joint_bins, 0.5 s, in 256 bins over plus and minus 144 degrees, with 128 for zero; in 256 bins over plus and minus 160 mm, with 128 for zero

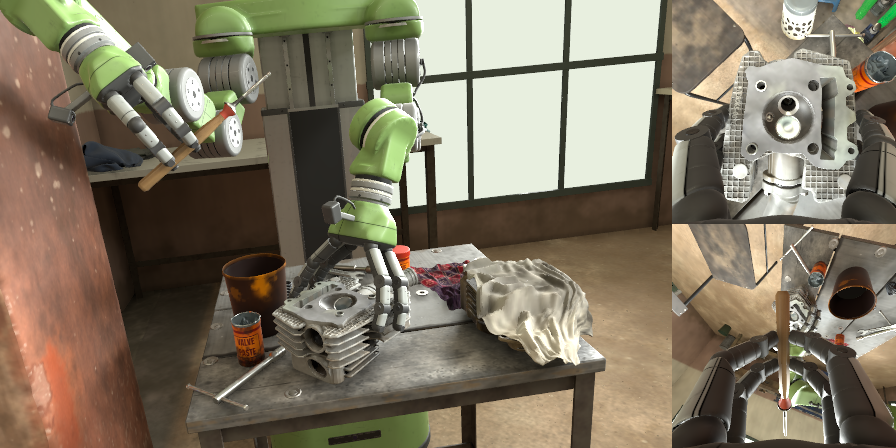R joints 18 51 58 14 103 -149 -127, 667 -226 315, 24 57 -79, -93 -8 -35, 7, tips 18 -12 146, 18 11 146, -18 11 146, -18 -12 145. L joints -16 29 58 16 42 -97 89, 696 -34 78, 30 -32 -90, -72 -69 0, 126, tips 19 84 141, 18 -64 148, -18 -72 145, -18 86 138. Torso joints 504. Base. Camera 1329 -98 398, -95 9 -29, 12 99 -9

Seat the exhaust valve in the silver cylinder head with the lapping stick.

128 128 128 128 128 128 128 0 128 128 128 128 128 128 128 128 128 128 128 128 128 128 128 128 128 128 128 255 128 135 123 128 110 121 128 111 119 128 147 118 128 128 128 128
